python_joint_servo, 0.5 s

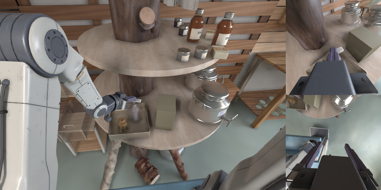R joints 50 -2 69 0 113 -50, 461 -398 521, 0 0 -100, 0 -100 0, 80. L joints -11 31 132 -37 -46 12, 757 -10 166, 67 -56 -49, -64 -77 0, 0. Torso joints 867. Camera 243 -9 637, 75 -8 -66, -10 -99 0
right.servo_j([0.865, -0.030, 1.196, 0.000, 1.976, -0.866])
right.gripper.move(0.080)
left.servo_j([-0.185, 0.536, 2.296, -0.637, -0.796, 0.207])
left.gripper.move(0.000)
torso.move(0.867)

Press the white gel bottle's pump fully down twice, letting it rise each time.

right.servo_j([0.865, -0.029, 1.195, 0.000, 1.976, -0.865])
left.servo_j([-0.191, 0.487, 2.284, -0.683, -0.720, 0.269])
